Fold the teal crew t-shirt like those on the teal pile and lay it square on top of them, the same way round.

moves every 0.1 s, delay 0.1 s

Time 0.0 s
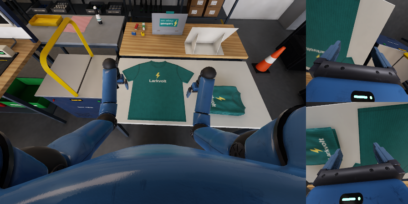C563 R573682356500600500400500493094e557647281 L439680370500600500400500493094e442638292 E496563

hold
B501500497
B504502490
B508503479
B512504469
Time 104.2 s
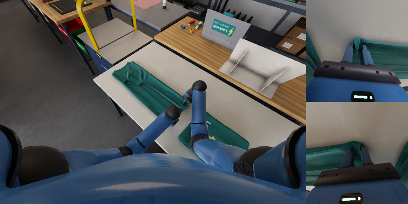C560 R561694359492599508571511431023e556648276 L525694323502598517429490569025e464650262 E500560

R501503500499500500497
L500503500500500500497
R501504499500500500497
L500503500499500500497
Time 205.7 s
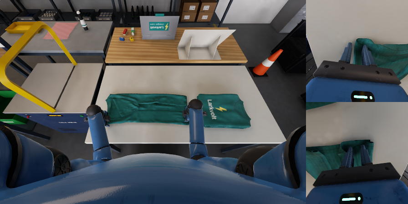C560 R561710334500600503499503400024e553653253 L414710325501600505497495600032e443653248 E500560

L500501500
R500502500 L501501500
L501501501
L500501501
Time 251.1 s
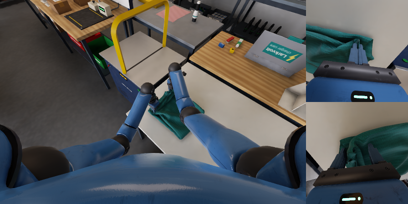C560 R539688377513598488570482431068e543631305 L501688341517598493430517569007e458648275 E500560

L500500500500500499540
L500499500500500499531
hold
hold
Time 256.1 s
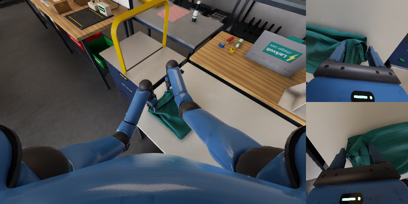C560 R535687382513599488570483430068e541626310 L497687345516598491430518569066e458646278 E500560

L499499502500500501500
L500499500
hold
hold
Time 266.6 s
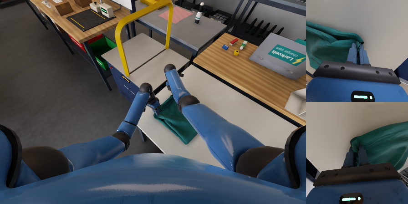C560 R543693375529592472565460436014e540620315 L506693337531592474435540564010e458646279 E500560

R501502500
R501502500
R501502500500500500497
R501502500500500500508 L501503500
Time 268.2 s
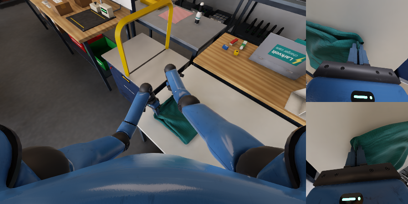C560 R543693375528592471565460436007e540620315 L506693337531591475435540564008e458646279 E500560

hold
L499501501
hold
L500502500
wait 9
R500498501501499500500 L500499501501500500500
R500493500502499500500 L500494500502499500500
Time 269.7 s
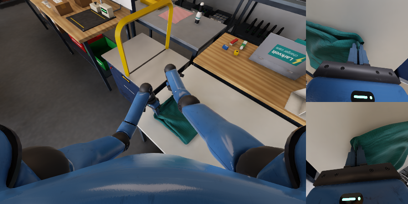C560 R543693375528592472565460436007e540620315 L506693337531592475435540564007e458646279 E500560

R500490500502499500500 L500490500503499499500
R500487500502499500500 L500488499503499498500
R500485499502499499500 L500486499503498498500
R500485498 L501485499503498497500
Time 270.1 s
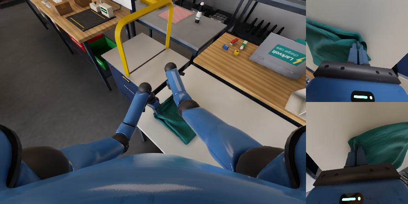C560 R543688374529592475566462435007e540624311 L506688336534592479435539565007e457647276 E500560

R501485499501499499500 L501485499504498497500
R502485499502499498500 L501485499504498497500
R502486498503499498500 L502486499504498497500
R501487498503499499500 L502487498504498498500
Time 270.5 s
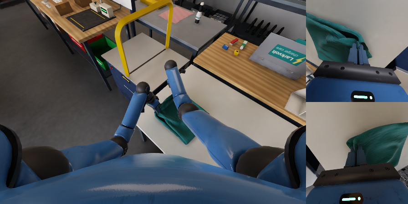C560 R544682374531592478566462435007e540627308 L507681336538591486434538565007e455648273 E500560

R502488499503499499500 L502488497505498498500
R502491499503499500500 L501490498504498498500
R501495499502499500500 L501494499502499499500
hold
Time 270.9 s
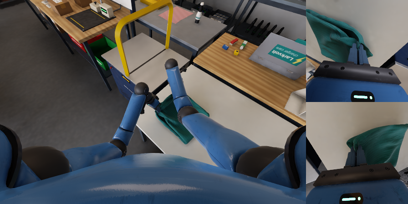C560 R544677373532593483567465434007e540630306 L508677335541591492433536566007e454649270 E500560

hold
hold
hold
R500499500
hold
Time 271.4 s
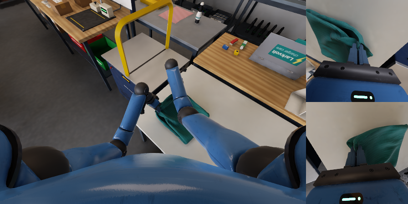C560 R544677373533593483567465435007e540630305 L508677335541591492433536566007e454650270 E500560

R500497500 L500498500
R500491500e500491500 L500491500e500491500
R500483500e500482500 L500483500e500482500
R500477500e500478500 L500477500e500478500
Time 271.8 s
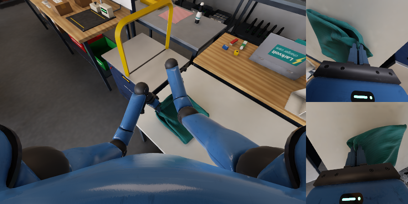C560 R544676373533593483567465435007e540630305 L508676335541591492433536566007e454649270 E500560

R500474499e500479500 L499474499e500479501
R500476499e500479500 L499475499e500480501
R500480500e500480500 L500479500e500480500
R500483500e500480500 L500483500e500480499
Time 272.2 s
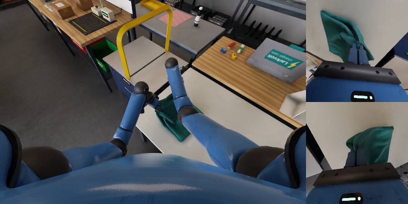C560 R544675373533593483567465434007e540630305 L508675335541591493433536566007e455649271 E500560

R500488500e500483500 L500489500e499483498
hold
hold
hold
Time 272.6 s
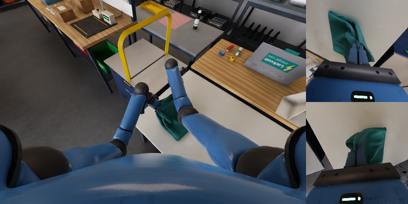C560 R544677373533593483567465435007e540630305 L508677335541591492433536566007e454650270 E500560

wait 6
R500500500
hold
hold
hold
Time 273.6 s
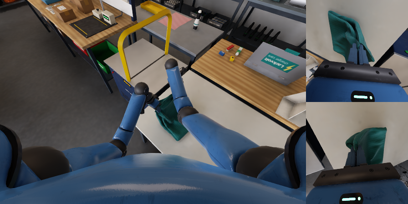C560 R544677373533593483567465435007e540630305 L508677335541591492433536566007e454649270 E500560

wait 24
R500496500504500502500 L500496500504500501500
R501492500508500503500 L501493500509499502500
R501490499509499504500 L501491499510498504500
R501489498510499504500 L501490499510499504500
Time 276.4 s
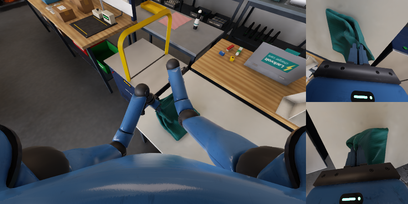C560 R545675373530595490568472432007e541633302 L508675335539592501432528568007e454650268 E500560

R501489499510499504500 L501489499511499504500
R501489500510499504500 L501489500511499504500
R501489501511499504500 L501488500511499505500
R501489500511500505500 L501488500511500505500
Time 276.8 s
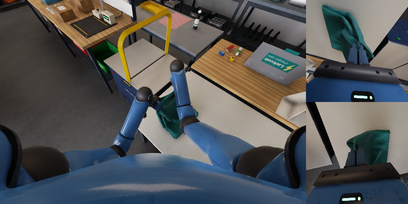C560 R545670373524597506570487430007e543638296 L508670335533593516430513570007e454651264 E500560

R502487499511500505500 L501488500511500504500
R502487500511500504500 L501487500510500504500
R502487500510500504500 L501487499509500505500
R501487499509500504500 L502487499509500505500
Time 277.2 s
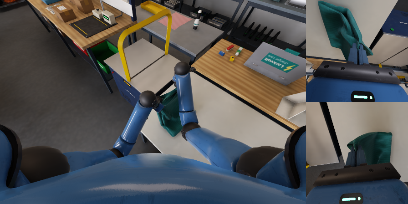C560 R546664373517596522571504430007e546642289 L509664336527591531429497571007e454652261 E500560

R502487500509500504500 L502487500509500505500
R502487500509501504500 L501486500509500505500
R502486500509501504500 L502486500509501504500
R502486499509500504500 L502486500508501504500
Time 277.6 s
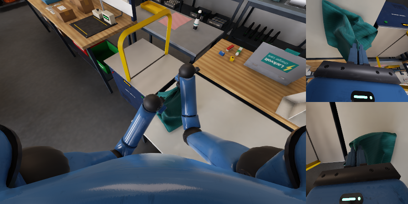C560 R546659373511593535570518430007e547645284 L510658335520588543430482569007e455652259 E500560

R502486500508500504500 L501486500508500504500
R502487500507501503500 L501486500507500504500
R502487500507501503500 L501487500506501504500
R501487501507501504500 L501487501506501503500
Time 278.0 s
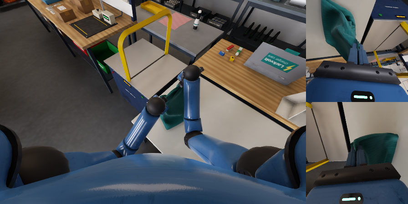C560 R547653373507589546568529433007e549646281 L510653336515584553432470567007e457652259 E500560

R501487502506501504500 L502488501506501503500
R502488502506501503500 L502488502506501503500
R502488502505501502500 L501488502505500503500
R502489502505500502500 L501488501505500503500
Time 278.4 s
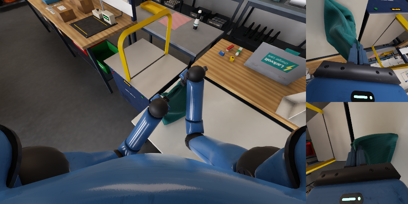C560 R548647373503584553565539435007e550647279 L511647336512579560435461565007e458651259 E500560

R502489502505500503500 L502489501505501502500
R502490501504501503500 L502490501504501502500
R502490501503501502500 L501490502503500502500
R501491502503500501500 L501491502503500502500
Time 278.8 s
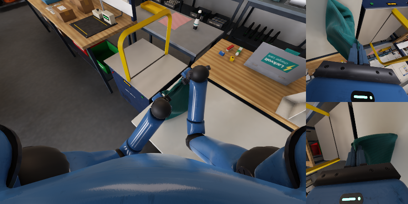C560 R549643374500581559563545437007e551647279 L512643337510576564437455563007e460651260 E500560

R501495502502500501500
hold
L500499499
hold
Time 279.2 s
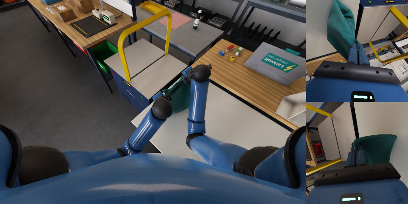C560 R549641375499580560563547438007e551647279 L512641337509575566437453562007e461651260 E500560

hold
hold
hold
R499499500 L499499500
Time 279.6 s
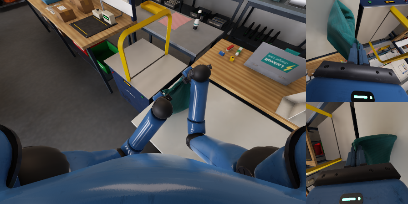C560 R549641375499580560563547438007e551647279 L512641337509575566437453562007e461651260 E500560

hold
hold
R500500500
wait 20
B499499500
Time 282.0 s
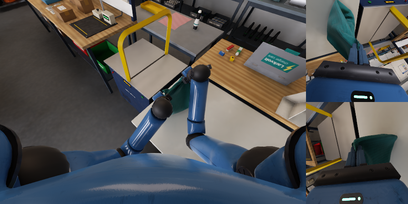C560 R549641375499580560563547438007e551647279 L512641337509575566437453562007e461651260 E500560

B496496500
B492492500
B487488500
B482484500
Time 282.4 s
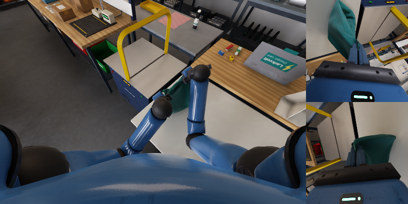C560 R549641374500580560563547438007e551647279 L512641337509575566437453562007e462650260 E500560

B478480500
B475476500
B472473500
B469470500
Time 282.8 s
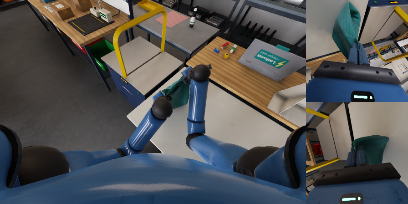C560 R549641375500580560563547438007e550647281 L512641337509575566437453562007e460651262 E500560

B466468501
B465467501
B463466500
B462465500
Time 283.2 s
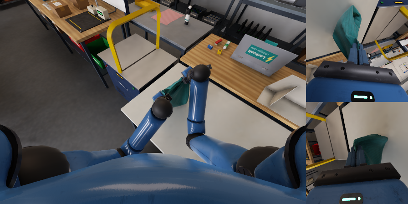C560 R549641375499580560563547438007e549647281 L512641337509575566437453562007e459651262 E500560

B462464500
B463465500
B464466500
B465467500
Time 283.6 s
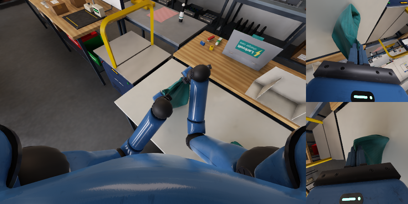C560 R549641375499580560563547438007e549647282 L512641337509575566437453562007e459651263 E500560

B467468500
B469471500
B472474500
B476478500
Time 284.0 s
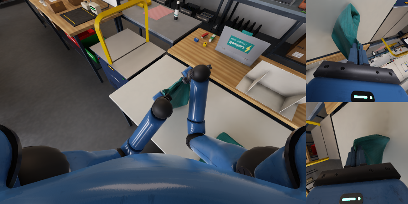C560 R549641375499580560563547438007e549647281 L512641338509575566437453562007e460651262 E500560

B480481500
B484485500
B488488500
B492493500
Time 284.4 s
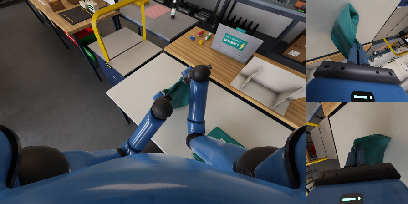C560 R549641375499580560563547438007e550647281 L512641338509575566437453562007e460651261 E500560

hold
hold
hold
hold
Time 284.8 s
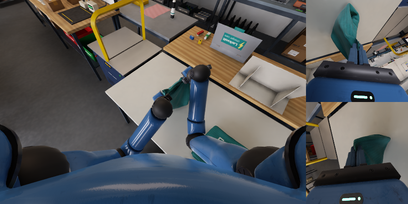C560 R549641375499580560563547438007e551647280 L512641337509575566437453562007e461651261 E500560

hold
hold
hold
hold
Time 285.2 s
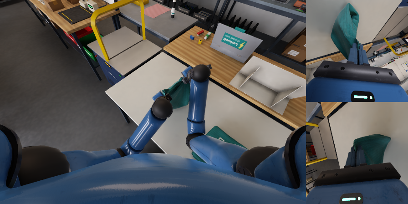C560 R549641375499580560563547438007e551647280 L512641337509575566437453562007e461651260 E500560

hold
hold
hold
hold
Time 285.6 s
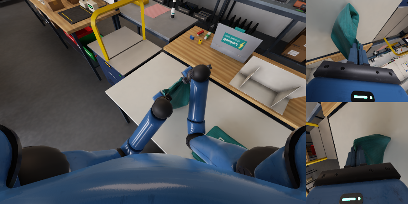C560 R549641375499580560563547438007e551647279 L512641337509575566437453562007e462651260 E500560

hold
hold
hold
hold
hold
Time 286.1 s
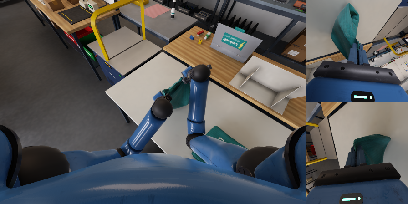C560 R549641375499580560563547438007e551647280 L512641337509575566437453562007e461651260 E500560

hold
hold
R499499501 L499500501
R499499503 L499500502 B498499500
R498500504 L498499503 B496499500
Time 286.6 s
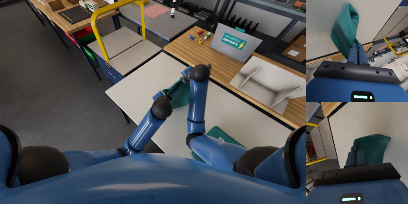C560 R549641375499580560563547438007e551647280 L512641338509575566437453562007e461651261 E500560

R498500504 L498499504 B495498500
R498498504 L498499505 B494497500
R498498506 L497499506 B493497500
R498500508 L497499507 B492497500
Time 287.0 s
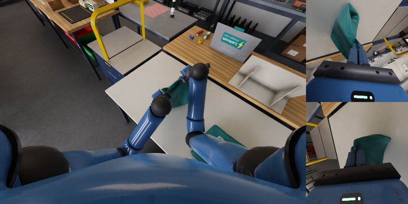C560 R548641377500580560563547438007e551646282 L511641340509575566437453562007e461650262 E500560

R496500509 L496500509 B491496500
R495499510 L495500510 B490496500
R495499510 L496499510 B489496500
R495499511 L495499510 B489495500
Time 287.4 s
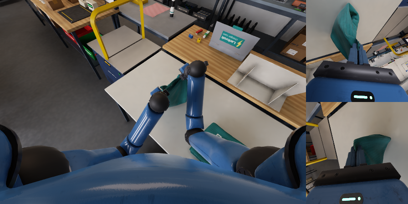C560 R546641382500580560563547438007e550645285 L509641344509575566437453562007e461650263 E500560

R495499512 L495499511 B488494500
R495499513 L495499513 B487494500
R495499513 L495499513 B486494500
R495499513 L494499513 B486494500
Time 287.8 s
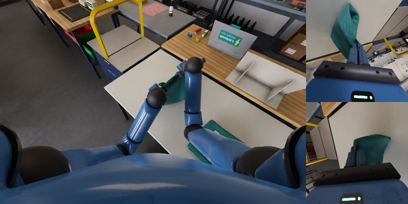C560 R544641387499580560563547438007e548643289 L507641350509575566437453562007e461649266 E500560

R494499514 L494499513 B486494500
R493499515 L493499514 B485494500
R493499515 L493499515 B485494499
R494500514 L493499515 B485494499
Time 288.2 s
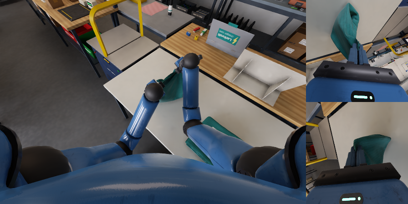C560 R541641394499580560563547438007e547640294 L504641357509575566437453562007e462649270 E500560

R494499515 L494500515 B485494500
R494499515 L494499515 B485493500
R494499515 L493499514 B485493500
R494499514 L494499514 B485494500
